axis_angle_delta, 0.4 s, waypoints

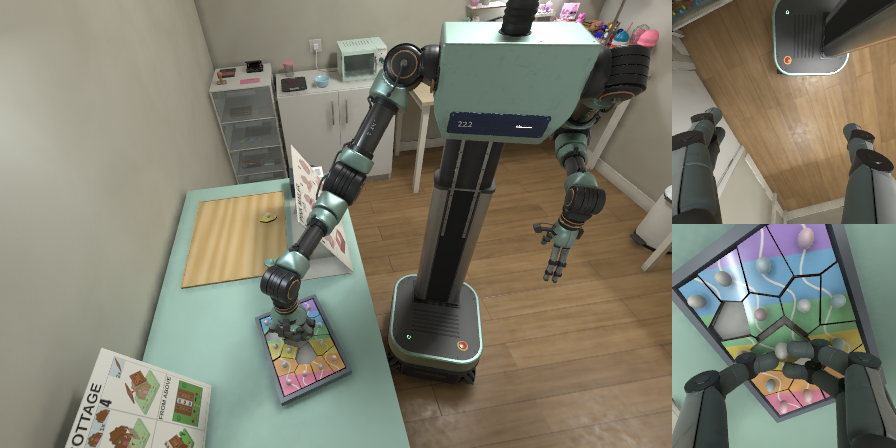R 546 -456 56, 0 0 -100, -18 98 0, 5, tips 0 -14 130, 12 11 131, -12 6 130. L 173 243 85, 0 -3 -100, -100 7 0, 126, tips 0 75 145, 12 -74 147, -12 -74 147. Base. Camera 980 -200 930, -70 -19 -69, -21 98 -5

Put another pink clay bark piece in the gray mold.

right position: -0.1 0.1 -0.1; rotation: 0.08 -0.07 0.99 0.6; gripper: 0.0; thumb: 0.0 0.3 -0.2; index: 0.0 -0.5 -0.3; middle: 0.0 0.1 0.1
left position: 0.0 -0.1 0.0; rotation: 0.64 -0.74 -0.19 0.1
base: -0.1 0.0 0.0
